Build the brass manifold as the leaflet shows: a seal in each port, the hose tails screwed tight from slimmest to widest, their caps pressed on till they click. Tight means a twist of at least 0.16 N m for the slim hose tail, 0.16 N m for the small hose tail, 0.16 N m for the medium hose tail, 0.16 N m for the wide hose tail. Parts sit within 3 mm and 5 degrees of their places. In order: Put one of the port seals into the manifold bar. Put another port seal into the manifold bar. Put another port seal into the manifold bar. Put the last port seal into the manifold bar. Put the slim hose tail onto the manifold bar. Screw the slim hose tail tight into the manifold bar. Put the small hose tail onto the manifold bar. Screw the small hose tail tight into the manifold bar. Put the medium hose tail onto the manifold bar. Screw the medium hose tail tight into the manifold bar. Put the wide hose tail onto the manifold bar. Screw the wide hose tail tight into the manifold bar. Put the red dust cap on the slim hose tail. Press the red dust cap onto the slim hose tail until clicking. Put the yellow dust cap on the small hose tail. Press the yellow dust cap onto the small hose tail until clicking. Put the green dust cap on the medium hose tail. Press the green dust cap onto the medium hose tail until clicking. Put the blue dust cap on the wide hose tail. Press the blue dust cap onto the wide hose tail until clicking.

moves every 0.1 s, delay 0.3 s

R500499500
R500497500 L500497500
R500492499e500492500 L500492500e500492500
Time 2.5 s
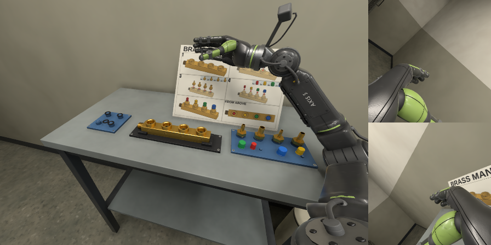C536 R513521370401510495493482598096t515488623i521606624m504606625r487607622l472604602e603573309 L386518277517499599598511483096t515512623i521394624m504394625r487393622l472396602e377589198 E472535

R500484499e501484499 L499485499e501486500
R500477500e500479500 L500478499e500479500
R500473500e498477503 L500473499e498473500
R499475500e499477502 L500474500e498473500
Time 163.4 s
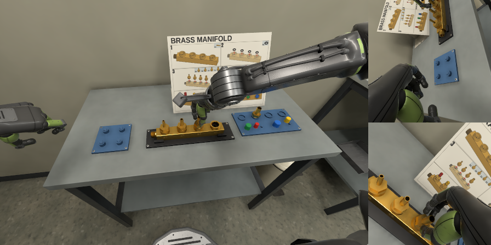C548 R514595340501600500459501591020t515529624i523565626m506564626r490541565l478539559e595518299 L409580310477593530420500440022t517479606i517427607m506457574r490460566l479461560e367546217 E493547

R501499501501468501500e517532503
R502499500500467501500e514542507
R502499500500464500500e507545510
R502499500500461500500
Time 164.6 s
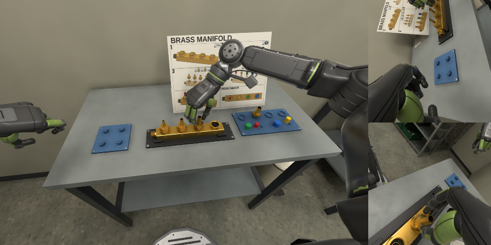C548 R514595341500600501424500436020t515529624i523565626m506564626r490540566l478539559e585547312 L409580310477593530420499440022t517479606i517427607m506457574r490460566l479461560e367546217 E493547

R501499499501449499500e457483507
R501499500501456498500e464475502
R502498500501469498500e475476499
R502499500501484499500
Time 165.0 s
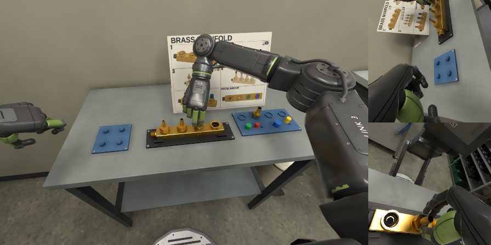C548 R514595340498600500493500400020t515529624i523565626m506564626r490540566l478539559e567545317 L409580310477593530420500440022t517479606i517427607m506457574r490460566l479461560e367546216 E493547

hold
hold
hold
hold
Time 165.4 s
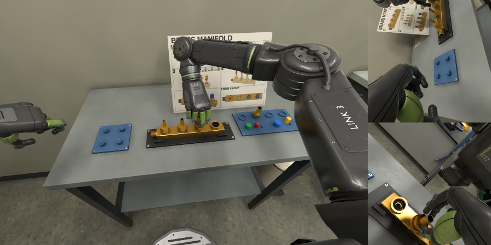C548 R515595340499600501531501405020t515529624i523565626m506564626r490540566l478539559e561539317 L410580310477593530420500440022t517479606i517427607m506457574r490460566l479461560e368546217 E493547

hold
R502500498
hold
hold
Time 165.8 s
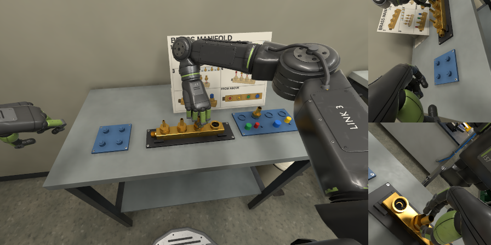C548 R514595340500600501531501405020t515529624i523565626m506564626r490540566l478539559e560539317 L409580310477593530420500440022t517479606i517427607m506457574r490460566l479461560e367546217 E493547

hold
Rt500504500i500495500m500495500
hold
Rt500504500i500494500m500494500
